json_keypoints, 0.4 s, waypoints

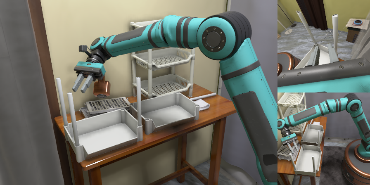R 684 481 205, -64 63 -44, 70 71 0, 26. Camera -232 623 598, 84 -35 -42, -40 -92 -3
{"arm": {"points": [761.2, 405.4, 257.9, 668.3, 464.3, 204.7, 700.6, 497.2, 204.8]}}

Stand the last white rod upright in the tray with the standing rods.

{"arm": {"points": [722.9, 361.4, 276.7, 633.2, 372.5, 194.5, 650.4, 415.3, 194.4]}}
